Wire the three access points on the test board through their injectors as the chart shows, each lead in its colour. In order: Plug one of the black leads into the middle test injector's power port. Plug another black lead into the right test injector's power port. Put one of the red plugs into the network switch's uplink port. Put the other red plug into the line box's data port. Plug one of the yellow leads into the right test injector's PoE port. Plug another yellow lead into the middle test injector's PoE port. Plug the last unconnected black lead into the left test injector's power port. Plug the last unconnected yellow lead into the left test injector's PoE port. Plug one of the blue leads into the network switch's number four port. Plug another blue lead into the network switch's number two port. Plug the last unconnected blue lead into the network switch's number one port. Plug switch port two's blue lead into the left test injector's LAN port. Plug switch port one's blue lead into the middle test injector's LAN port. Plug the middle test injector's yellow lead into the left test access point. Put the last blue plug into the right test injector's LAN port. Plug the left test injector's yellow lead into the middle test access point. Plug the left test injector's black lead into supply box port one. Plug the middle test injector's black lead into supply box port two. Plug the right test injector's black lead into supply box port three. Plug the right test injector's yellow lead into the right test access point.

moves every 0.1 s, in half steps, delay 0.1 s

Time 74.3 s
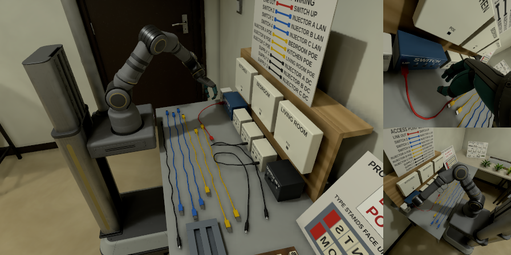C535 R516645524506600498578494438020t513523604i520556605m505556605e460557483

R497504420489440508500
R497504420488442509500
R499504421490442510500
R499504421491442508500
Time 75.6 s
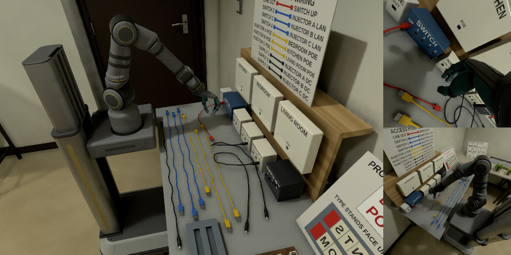C535 R514646494502599486599500512020t513523604i520556605m505556605e438544469

B494484500
B490470499
B487462499
B487465499
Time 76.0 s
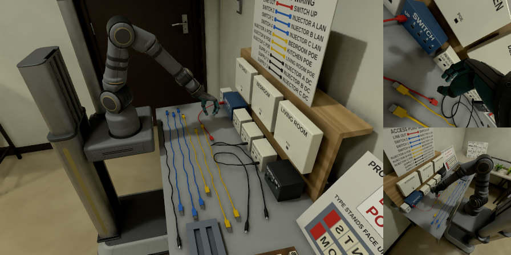C535 R512646486502599486599500511020t513523604i520556605m505556605e437544463

B491478500
hold
hold
hold
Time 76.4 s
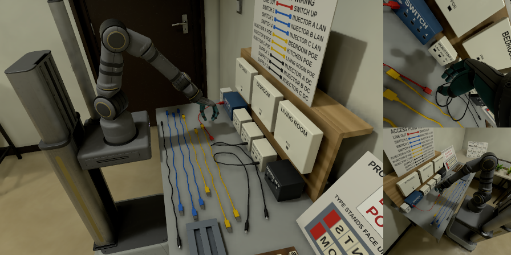C535 R511646478502599487599499512020t513523604i520556605m505556605e435544452

hold
hold
R502506497500498500500t500498500i500501500m500501500
R503512495500494500500
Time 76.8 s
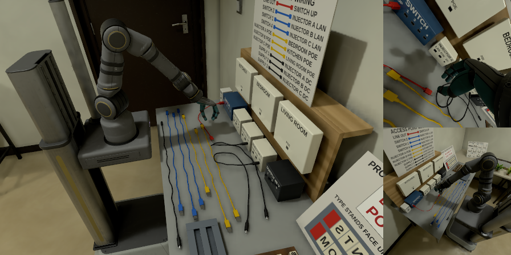C535 R511646478502599486599499512020t513523604i520556605m505556605e436544453

R505528487500486500500t500499500m500501500
R506540481500480500500i500501500
R507552479499478502500
R507558479499480502500
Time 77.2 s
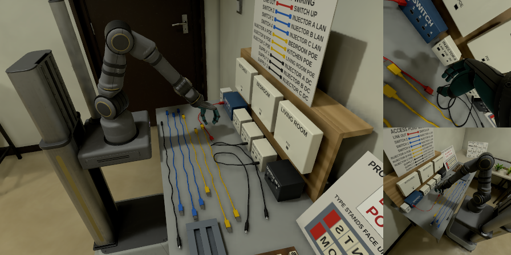C535 R512652476503599486598500520023t513522604i520557605m505557605e439545451

R506560485502484501500
R503558490
R502550497
R500542500
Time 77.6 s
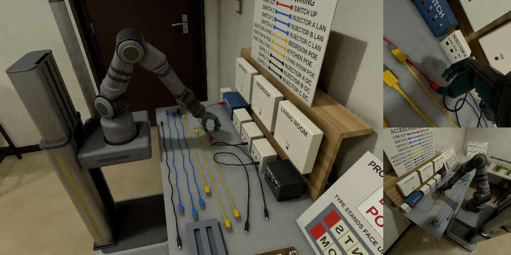C535 R512663473504599487596500529023t513522604i520557605m505557605e449551443

R500534500
R500528500
R502518501
R503512499500498500500
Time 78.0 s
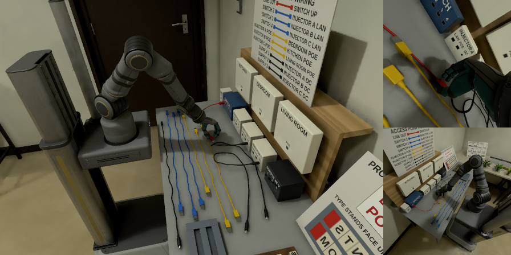C535 R512669473504599487596500529023t513522604i520557605m505557605e455556439

hold
hold
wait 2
Rt500503500i500497500m500498500
Rt500505500i500495500m500495500
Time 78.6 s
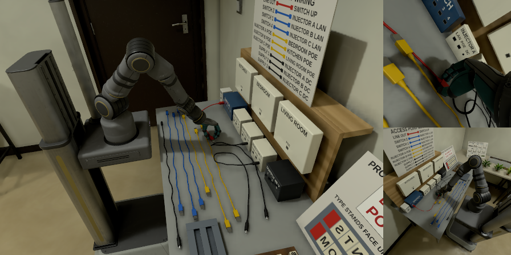C535 R513670473504599487596500530023t513522604i520557605m505557605e456557438

Ri500495500
Rt500504500i500494500m500495500
Rt500504500i500494500m500495500
Rt500502500i500494500m500495500
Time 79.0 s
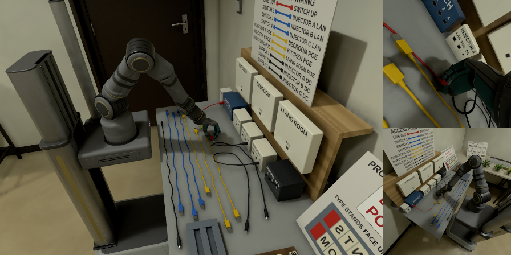C535 R513670473504599487596500530013t513526605i520552606m505552605e456557438

Ri500498499m500499499
R498502499t501507498i499497499m500498499
Rt501510497i499497498m500498498
hold
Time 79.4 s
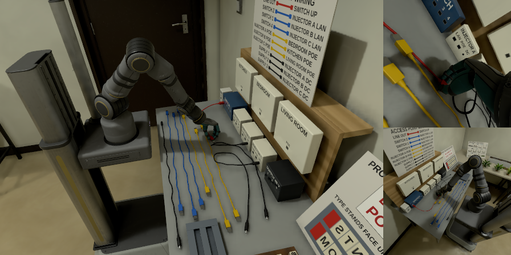C535 R513670473504599487596500530011t513527605i520550606m506551605e456557438

Rt501509497i499494498m499495498
hold
hold
R500496500t501513496i499492498m500494498
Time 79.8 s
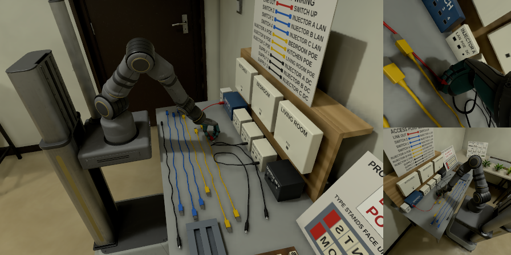C535 R512670473504599487596500530010t513527604i520550605m505550605e456557438

R500488500t502518494i498490497m500492497
R500474500500496500500
R500460504500492500500m499492496
R501446514500486500500
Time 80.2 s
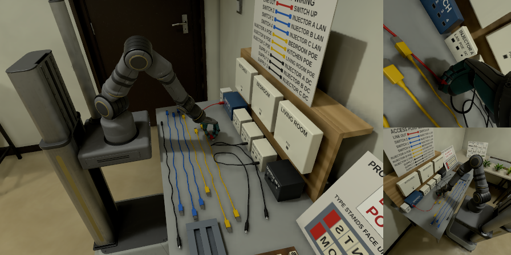C535 R512667473504599487595500531009t513528604i520550606m506550605e455556439

R501436531500478500500
R501436551500466500500
R500442569500458500500
R501458588500452500500
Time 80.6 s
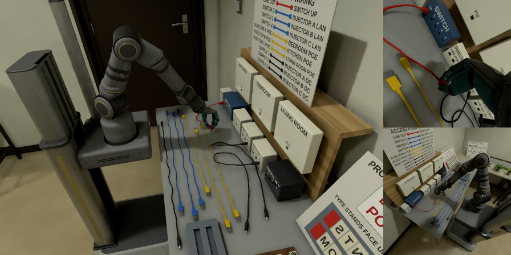C535 R512656480506599488589500546009t513528604i519550606m505550605e446549444

R500474601500452500500
R501488608500450500500
R502496611502450501500
R502498614502450501500
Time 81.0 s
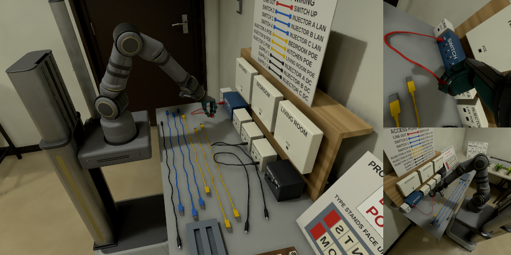C535 R513652498510599490571500570009t513528604i519550606m505550605e445548452

R502500614500450500500e533522548
R500498615500450500500e534526546
R501500613500450500500e536532546
R502500611502450501500e533536551
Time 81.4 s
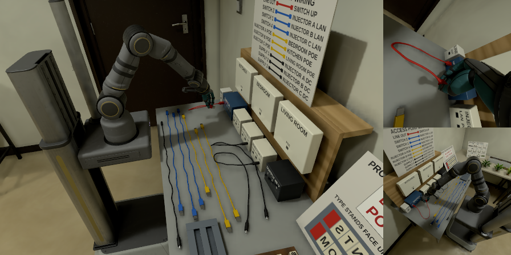C535 R513652519512599493545501589009t513528604i519550606m505550605e451552461

R502500611502450501500
R503502609502450501500
R502508607500452500500t501518494
R505516592501456498500e530560561
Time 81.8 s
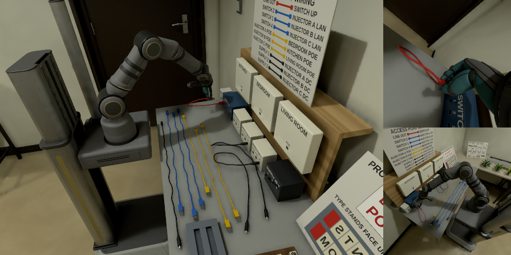C535 R514652540512599497515501599009t513528604i519550606m505550605e457559472

R507524577501460498500e524562559
R515532554503468499500e525562546
R520536534502474501500e526562535
R525534516502482501500e522554526
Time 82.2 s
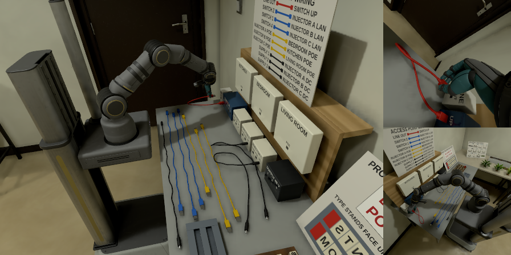C535 R516657553513599500491501600009t512528604i519550606m505550605e462570482

R524530507501486498500
R517522503501492498500
R512514500501494498500
hold
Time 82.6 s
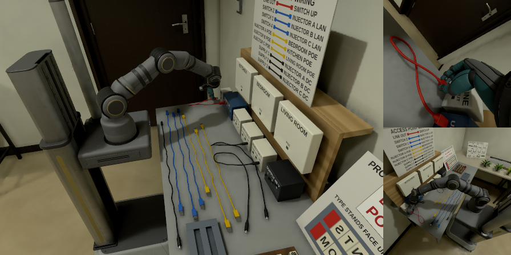C535 R519663555513599502483501598009t512528604i519550606m505550605e466579486

hold
hold
R500498500
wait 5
R501498498500502500500t502515495i499492497m500494498
R505498498502504501500t501513495i499493497
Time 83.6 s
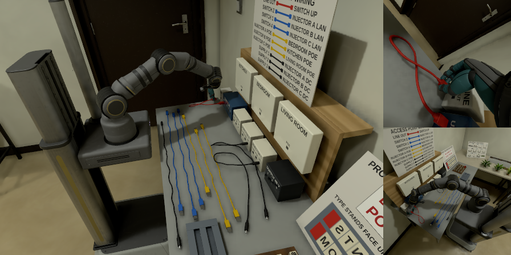C535 R520663555513599502482501598009t512528604i519549606m505550605e466580486

R507496499501506503500t501512496m500495498
R509496500501506503500t501511497i499494498
R509496500t501510497m500495498
R509498500i500495498
